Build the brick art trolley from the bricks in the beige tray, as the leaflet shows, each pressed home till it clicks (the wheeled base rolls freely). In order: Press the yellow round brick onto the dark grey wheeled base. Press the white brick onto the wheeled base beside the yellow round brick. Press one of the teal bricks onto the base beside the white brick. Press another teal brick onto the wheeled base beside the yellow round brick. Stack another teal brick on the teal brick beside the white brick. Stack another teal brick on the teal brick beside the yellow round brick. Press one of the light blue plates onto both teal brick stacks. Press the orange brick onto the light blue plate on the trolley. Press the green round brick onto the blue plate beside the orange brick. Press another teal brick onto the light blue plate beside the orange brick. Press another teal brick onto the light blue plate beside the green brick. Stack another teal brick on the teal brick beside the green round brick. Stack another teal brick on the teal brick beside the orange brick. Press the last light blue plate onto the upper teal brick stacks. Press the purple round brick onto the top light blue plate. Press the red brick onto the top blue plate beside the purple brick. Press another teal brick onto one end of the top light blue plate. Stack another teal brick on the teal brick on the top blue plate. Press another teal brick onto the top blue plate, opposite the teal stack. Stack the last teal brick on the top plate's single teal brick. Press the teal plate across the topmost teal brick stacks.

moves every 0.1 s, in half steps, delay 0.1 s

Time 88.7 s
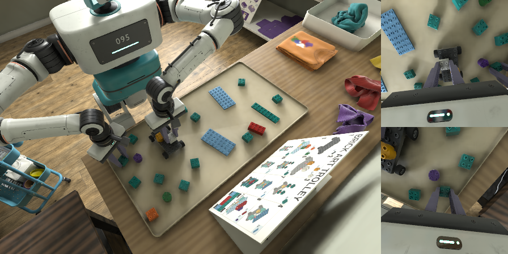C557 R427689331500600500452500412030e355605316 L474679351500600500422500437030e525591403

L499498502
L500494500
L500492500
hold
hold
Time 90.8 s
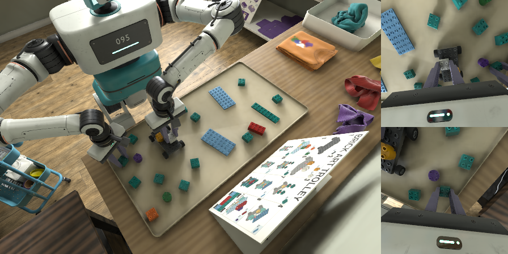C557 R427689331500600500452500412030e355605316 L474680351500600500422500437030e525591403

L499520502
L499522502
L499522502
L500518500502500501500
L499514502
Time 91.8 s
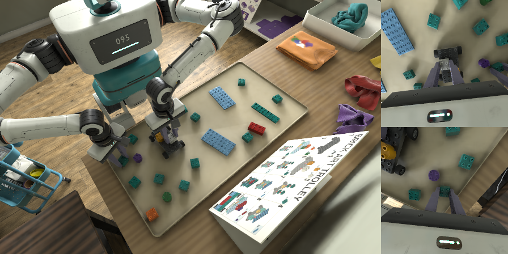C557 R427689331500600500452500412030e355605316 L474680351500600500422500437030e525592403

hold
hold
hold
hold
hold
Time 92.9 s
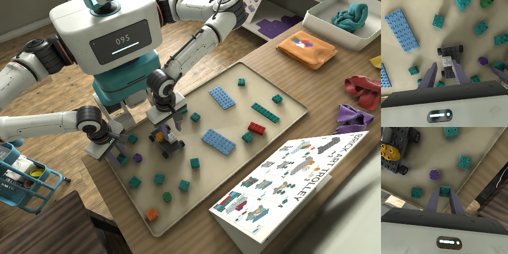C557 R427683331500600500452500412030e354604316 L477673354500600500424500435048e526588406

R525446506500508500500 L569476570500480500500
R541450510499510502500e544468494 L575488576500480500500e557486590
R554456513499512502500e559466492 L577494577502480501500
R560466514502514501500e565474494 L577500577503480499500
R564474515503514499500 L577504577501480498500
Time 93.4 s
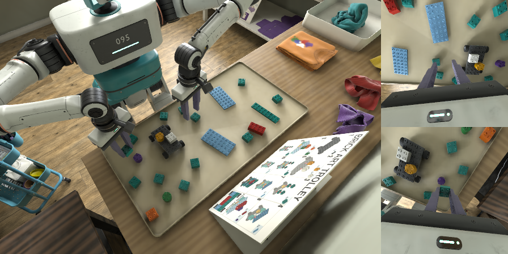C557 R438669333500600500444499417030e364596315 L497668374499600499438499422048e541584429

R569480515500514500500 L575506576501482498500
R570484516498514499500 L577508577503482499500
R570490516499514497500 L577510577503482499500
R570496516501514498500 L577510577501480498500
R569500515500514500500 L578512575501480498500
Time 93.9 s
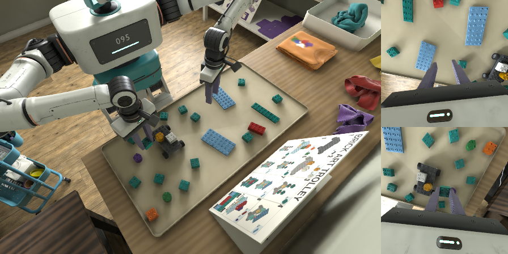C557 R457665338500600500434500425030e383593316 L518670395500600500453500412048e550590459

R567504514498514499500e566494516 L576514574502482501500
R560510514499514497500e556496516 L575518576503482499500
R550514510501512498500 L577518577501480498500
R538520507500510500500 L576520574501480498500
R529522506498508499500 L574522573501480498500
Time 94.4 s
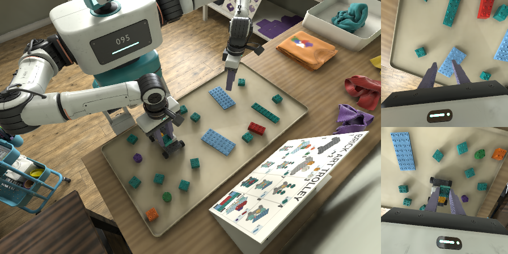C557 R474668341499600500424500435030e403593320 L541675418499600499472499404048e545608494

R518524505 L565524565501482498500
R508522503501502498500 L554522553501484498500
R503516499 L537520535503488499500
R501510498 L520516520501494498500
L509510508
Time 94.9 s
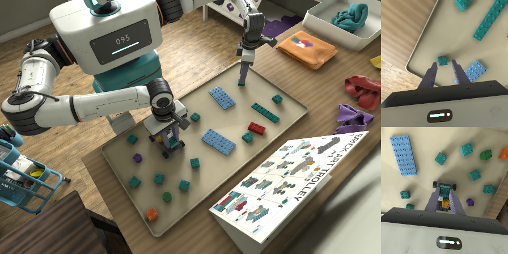C557 R477673342500600501422500437030e405595320 L553681430499600500484500401048e539614504

L503502502
hold
hold
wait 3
R500512500 L498512499500498500500
R500524500 L497526501
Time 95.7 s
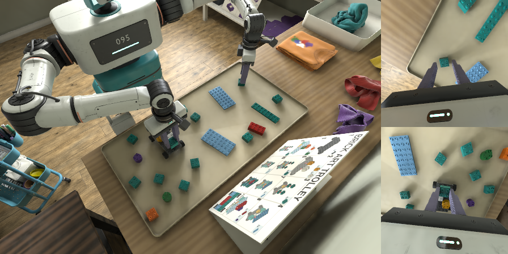C557 R477673342500600501423500437030e405596320 L554681431500600500485500401048e538615505

R499526502 L499530502
R498520503 L500526500500500500460
R498516503 L500520500500500500460
R499512502 L500510500500500500460
R500506500 L500504500
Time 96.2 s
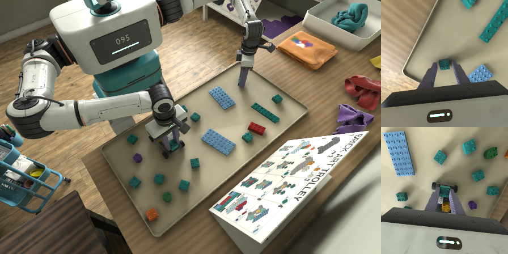C557 R476679343500600501422500437030e406599320 L554688431500600500485500401048e538615504

R500506500
R500514500 L500500500500500500468
R500520500
R499524502
R499522502
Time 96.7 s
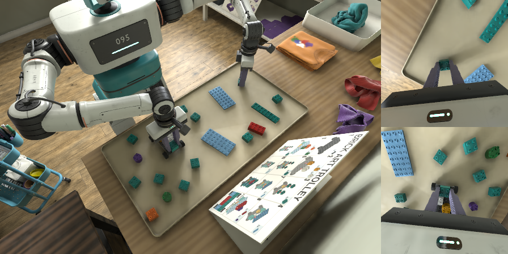C557 R476681342500600500422500437030e406600320 L554689431500600500485500401030e538615504

R499518502
R498514503
hold
R499514502
hold
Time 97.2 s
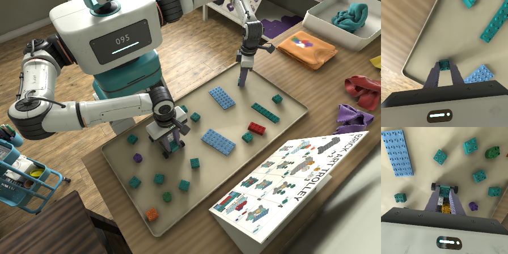C557 R476681342500600500422500437030e406600320 L554689431500600500485500401030e538615504

hold
hold
R499508502500500500518
R499502502
hold
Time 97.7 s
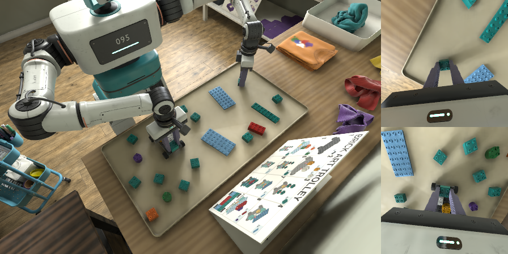C557 R476681342500600500422500437030e406600320 L554689431500600500485500401030e538615504

hold
hold
R500498500
hold
hold
hold
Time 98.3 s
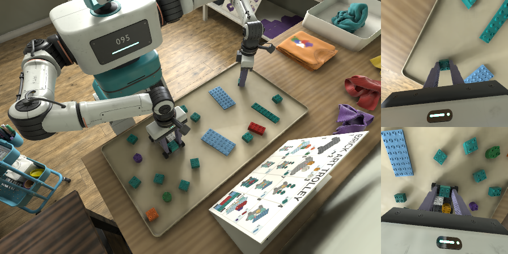C557 R476681343500600500422500437048e406600320 L554689431500600500485500401030e538615504

R500492500 L498488499
R500480500500502500500 L493476496
R499466497500504500500 L472468480500506500500
R503456492500508500500 L451464462500514500500
R506458483500516500500 L433466448500518500500
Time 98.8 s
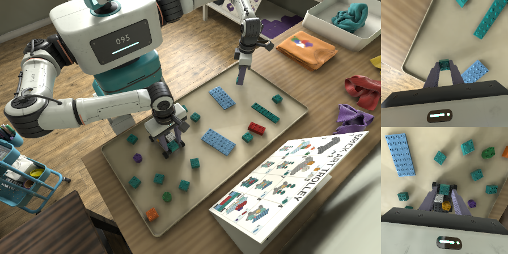C557 R476675342500600500421500439048e405598320 L549683428500600500482500402030e539614503

R509466475500522500500 L421472441500520500500
R509476470500526500500 L416478438499520502500e532452428
R510482469500528500500 L415482437501520503500
R511488467500528500500 L417482436499518502500
R511494464500526500500 L416486435499518502500
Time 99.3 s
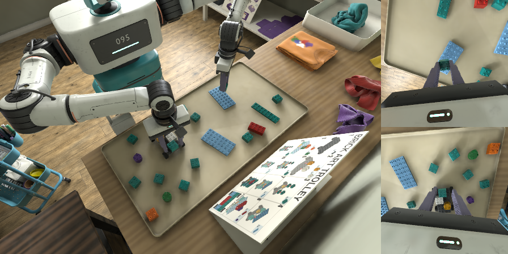C557 R479667335500600500409500458048e405594321 L528676411501600501464501407030e548603485

R511500464500526500500 L416486435499518502500
R512504465500528500500 L414486434499518502500e501452387
R512506465500528500500 L414488434498518503500e489456387
R511506464500526500500 L416490435498518503500e481466388
R511510464497526501500 L416492435499518502500e472472388
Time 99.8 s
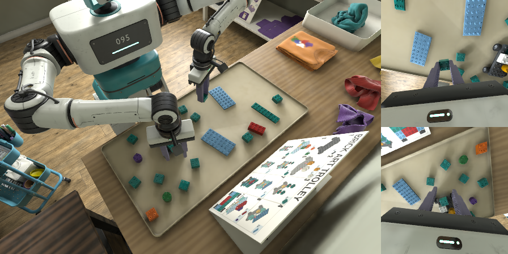C557 R482668325500600501401500483048e407595321 L504672394501600501448501414030e549589454

R512512465497528501500 L415492432499518502500
R512514465498528499500 L414492434499518502500
R512516465501526498500 L416492435497518501500
R510520466500526500500e513508506 L416494435497518501500e443492407
R510524466498528499500 L419498437499520502500e441494418
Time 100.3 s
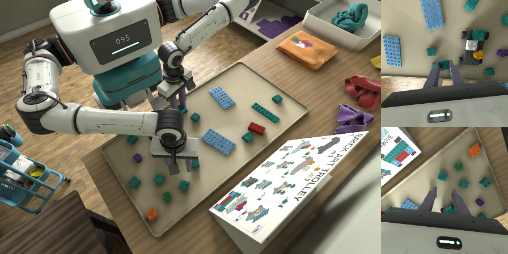C557 R485671315500600501400500510048e411598322 L480670376501600500434501425030e538584423

R510526469498526499500 L428502445499518502500
R510528473500524500500 L438502452499516502500
R507528481498520499500 L451504462499514502500
R504526486498514499500 L465510473497510501500
R504520490500508500500 L482512484497506501500
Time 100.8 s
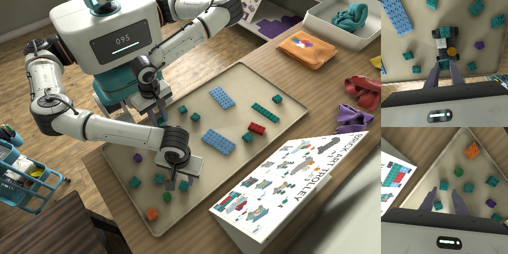C557 R488679308500600500405500532048e415602324 L463671363500600501423501436030e523585404

R502516497 L494512494
L498508499
hold
hold
hold
hold
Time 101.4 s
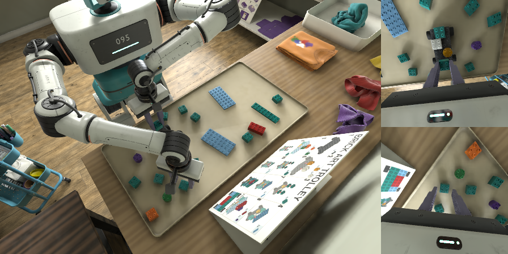C557 R488682307500600500406500534048e415604324 L461673361500600500422500437030e521586402

R500500500
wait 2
R499512497500498500500 L500512500
R500526496500496500500 L497524501
R499530497500496500500 L498526499
R500528500500498500460 L501522498
R500518500500500500460 L503514499
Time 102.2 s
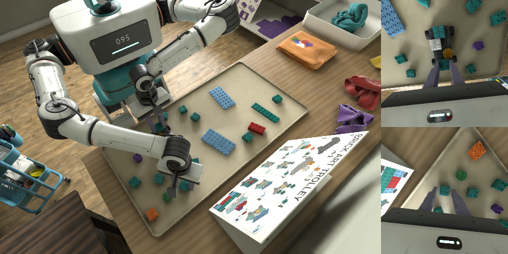C557 R488687307500600500405500532048e416606324 L461678361500600500422500437030e521588401

R500510500500500500460 L503510499
R500504500 L501506498
R500502500500500500469 L500506500
L500514500
L500520500
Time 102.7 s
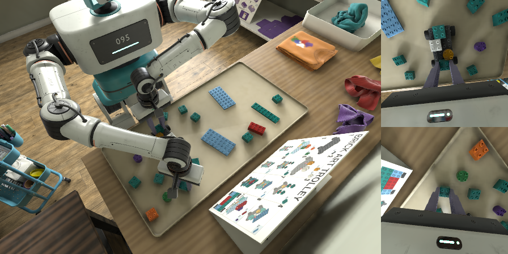C557 R488688306500600500405500532030e416608324 L461680361500600500422500437030e521590400

L500524500e496504495
L500522500
L499518502
L499514502
hold
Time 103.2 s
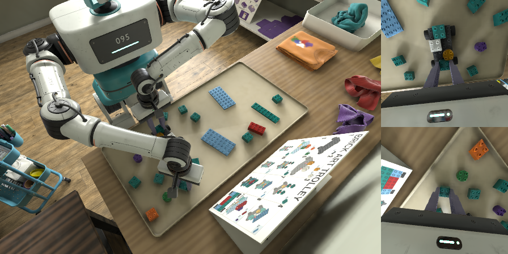C557 R488688307500600500405500532030e416608324 L461681361500600499422500437030e521590400

L500512500
hold
hold
hold
hold
L500506500500498500518
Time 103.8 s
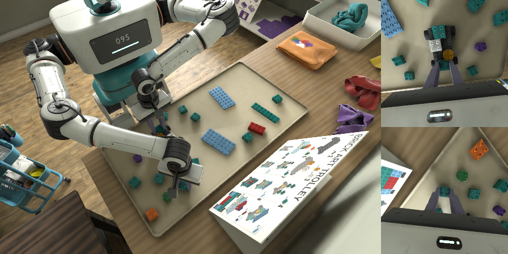C557 R488688307500600500405500532030e416608324 L461681361500600500422500437030e521590400

L500502500
L500500500500500500500
hold
hold
hold
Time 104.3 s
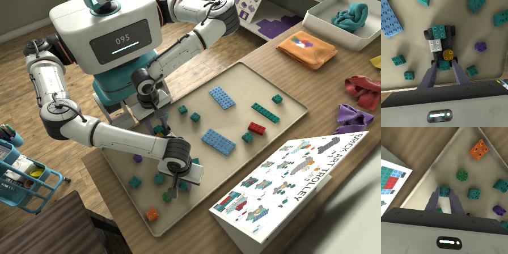C557 R488688307500600500405500532030e416608324 L461681361500600500423500437048e521590400

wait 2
R499486502 L500486500
R497468508500504500500 L502470504
R491446530500514500500 L514464519500504500500
R484434551500526500500 L527468536500508500500
R477436570500532500500 L544480558500512500500
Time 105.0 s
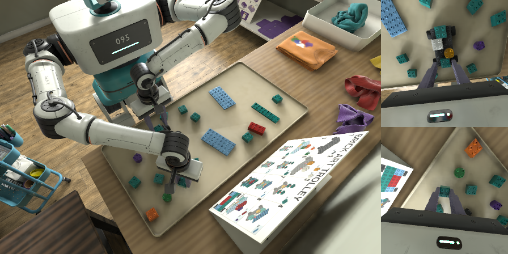C557 R487682309500600500407500536030e414603323 L463675362500600499422500437048e523587403

R474446583502536501500 L558496577501514498500
R473458587502536501500e478454501 L563512584503514499500e561498576
R474470586502536501500e483458504 L562522582502514501500
R476484575502534501500 L552528571502512501500
R479498563502528501500 L540532556501510498500
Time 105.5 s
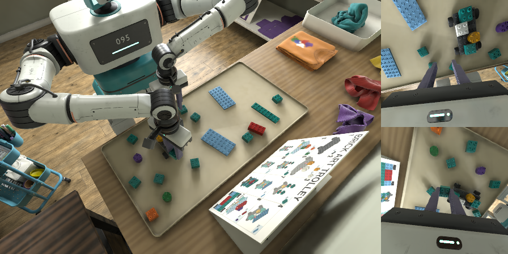C557 R480668331500600499424501565030e406590322 L478675382500600499415499448048e538586422

R485516547502522501500 L527528536501508498500
R491526530502516501500 L514520519
R495524516502508501500 L505512508
R500518504
R500510500
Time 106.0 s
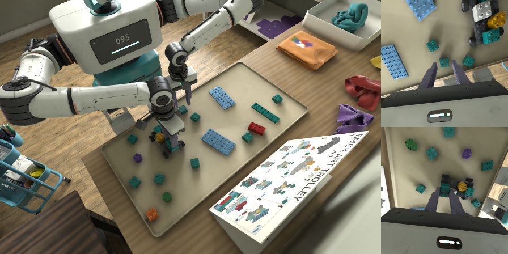C557 R476672342500600500437500578030e406589322 L484682391500600500412499453048e544590430

hold
hold
hold
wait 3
R502504501 L500514500
R503506499 L502526501
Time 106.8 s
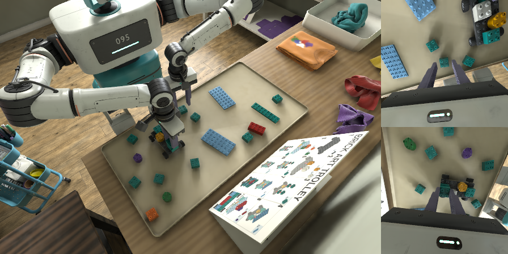C557 R476673342500600500437500578030e406590322 L484683391500600500412500453048e544591430

R503508499 L502528501
R500506500 L500526500500502500460
R500506500 L500518500500502500460
R500506500 L500510500500500500460
R500514500
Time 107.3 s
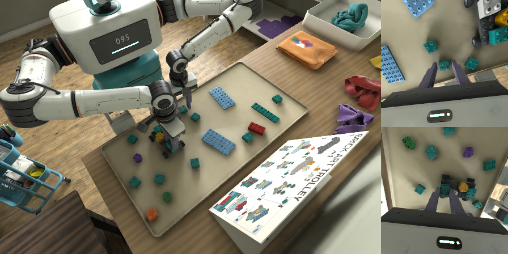C557 R477675342500600500437500578030e407591322 L484689391500600500412500453042e544594428

R499520502 L500502500500500500460
R499524502 L500502500500500500490
R499522502 L500500500500500500490
R499518502 L500502500500500500490
R499514502
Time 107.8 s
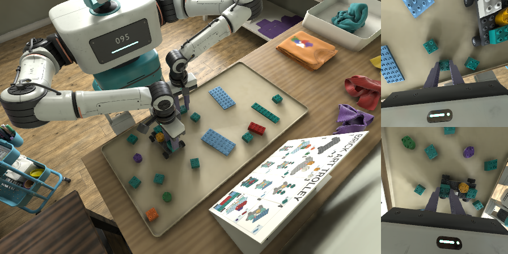C557 R477676342500600500437500578030e407591322 L484689392500600500412500453030e544594428

R499512502
hold
hold
R500512500
hold
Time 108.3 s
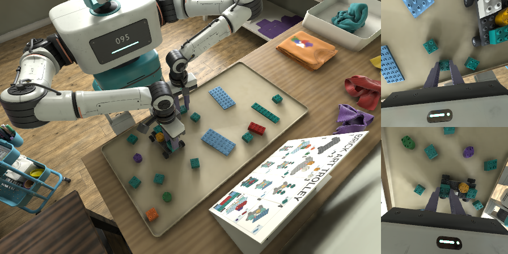C557 R477676342500600500437500578030e407591322 L484689392500600500412500453030e544594428

hold
hold
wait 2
R499506502501500498518
R499502502
R500500500500500500500
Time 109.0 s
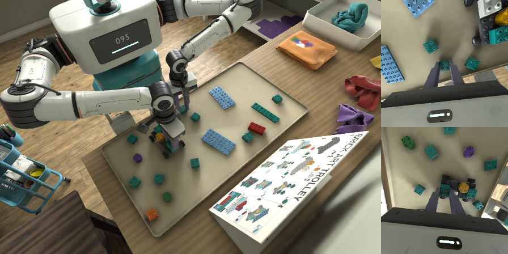C557 R477676342500600500437500578030e406591322 L484689392500600500412500453030e544594428

hold
hold
hold
hold
R500486500
R498470496 L501498498
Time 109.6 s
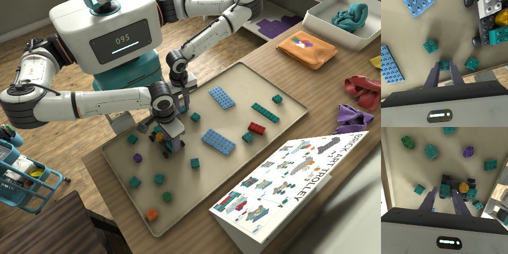C557 R477675342500600500437500578048e406591322 L484689392500600500412500453030e544594428

R489462479500502500500 L501488498
R478462456500504500500 L496472495
R466474431500506500500 L484456480500496500500
R455488415502506501500e444498484 L471446460500492500500e473464468
R449500404500506500500e443504485 L459448441500490500500e459464448
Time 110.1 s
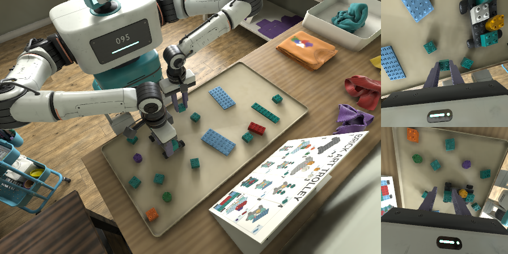C557 R471667331500600500440500580048e399588320 L482681388500600499413500451030e543591427

R450508402500506500500e447510486 L451456431500488500500
R451514405499506502500 L449466427500488500500
R452516408499506502500 L449474427500488500500
R455514417 L453482435499490502500
R464514430498502499500 L460492444497490501500
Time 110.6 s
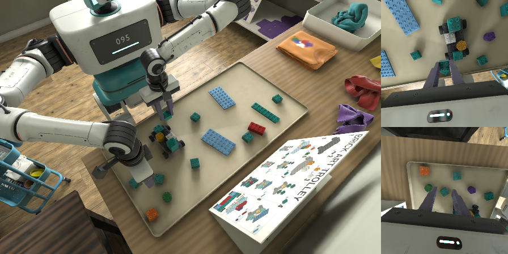C557 R457669305500600501444499583048e385591316 L468671369500600501419501442030e530585411

R476510452497502501500 L468502456497492501500
R485506472499502502500 L477510469499494502500
R494502487 L487514483
L497514493
hold
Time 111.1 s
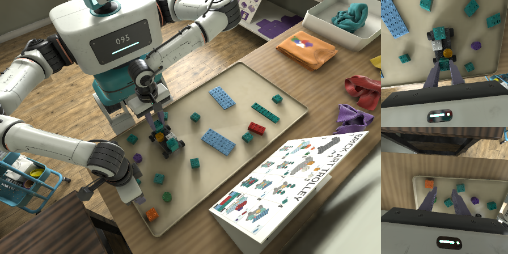C557 R452671295500600500445500584048e381594315 L462673360500600500422500438030e522587402

hold
R500500500 L500500500
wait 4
L499504502500498500500
L497508501e494492498
L498508499e495496497
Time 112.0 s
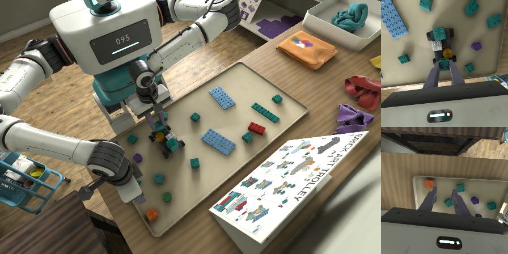C557 R452671295500600500445500584048e381594315 L462673360500600500422500437030e522587402

L500506500
L500506500
L500506500
L500512500
L499522502
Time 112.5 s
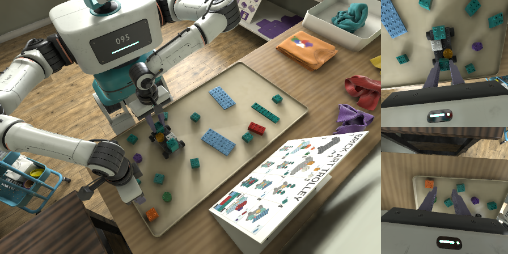C557 R452671295500600500445500584048e381594315 L462675360500600500423500437030e521587402

L499524502
L499522502
L500518500
L499514502
hold
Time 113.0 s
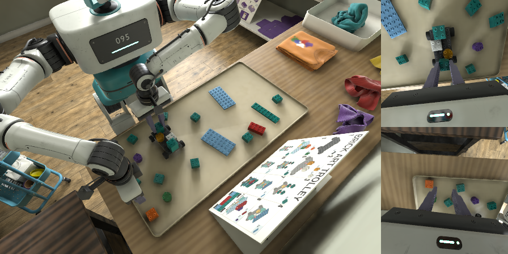C557 R452671295500600500445500584048e381594315 L462676360500600499423500437030e521588401

L499512502
hold
hold
L499508502500500500518
L499502502
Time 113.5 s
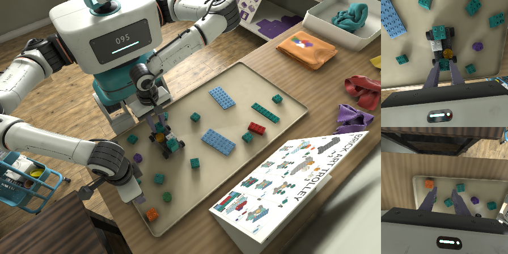C557 R452671295500600500445500584048e381594315 L462676360500600500422500437030e521588401

hold
hold
L500500500
hold
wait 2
R501502498 L500486500
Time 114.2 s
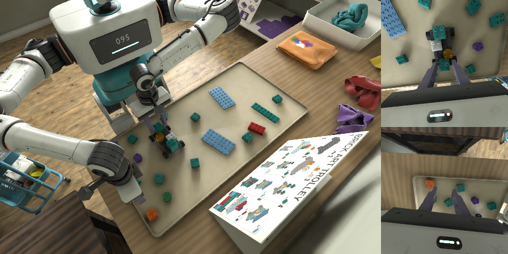C557 R452671295500600500445500584048e381594315 L462676360500600500422500437048e521588401

R503504495 L504472500500500500532
R508506491 L524466496500498500500
R511508486 L548468492500494500500
R515510481 L576478489500490500500
R515512476 L595490484500490500500
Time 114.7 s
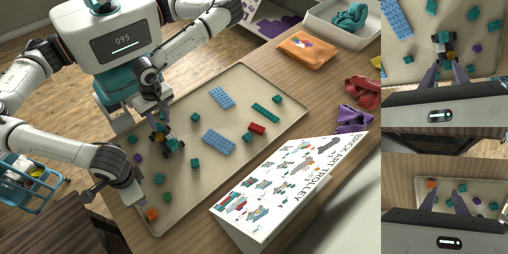C557 R454672293500600500445500584048e383595315 L467669360500600499424500435048e525585405

R517516473 L605502484501490498500e542508543
R520518472 L604510485501490498500e535510539
R519518474 L604514485500490500500e533514537
R516518479 L604520485500490500500
R511518483 L599528485500490500500
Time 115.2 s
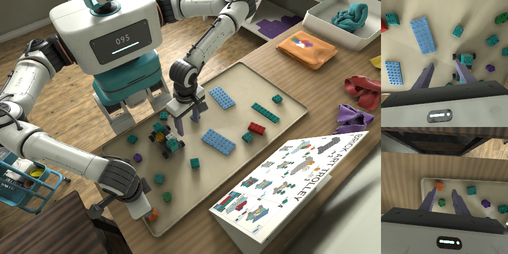C557 R458677286499600500445499584048e391599315 L495670356500600500431500428080e536588417

R509518486 L597534485501490498500
R506514490 L581540487499490497500
R503512495 L562542492499492497500
R501510498 L538534493
R500506500 L517524496500498500500
